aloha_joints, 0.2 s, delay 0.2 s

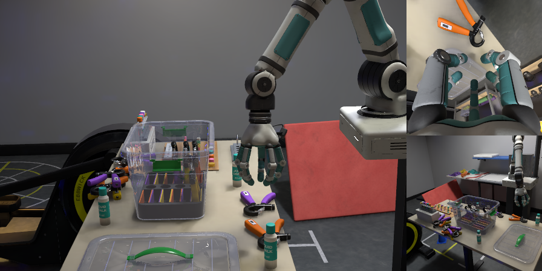R joints -26 18 125 17 32 -68, 446 232 186, 3 18 -98, 16 97 19, 52, tips 0 -34 147, 32 -10 147, 20 28 147, -20 27 147, -33 -11 146. Torso joints 691. Base. Camera 569 1751 718, 2 -97 -26, -100 -1 -3
[-0.453, 0.309, 2.183, 0.292, 0.559, -1.195, 0.33, 0.000, -0.034, 0.147, 0.032, -0.010, 0.147, 0.020, 0.028, 0.147, -0.020, 0.027, 0.147, -0.033, -0.011, 0.146, 0.691, 0.000, 0.000, 0.000]

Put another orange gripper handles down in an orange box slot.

[-0.494, 0.336, 2.191, 0.339, 0.522, -1.261, 0.33, 0.000, -0.034, 0.147, 0.033, -0.011, 0.146, 0.020, 0.028, 0.147, -0.020, 0.027, 0.147, -0.033, -0.011, 0.147, 0.691, 0.000, 0.000, 0.000]
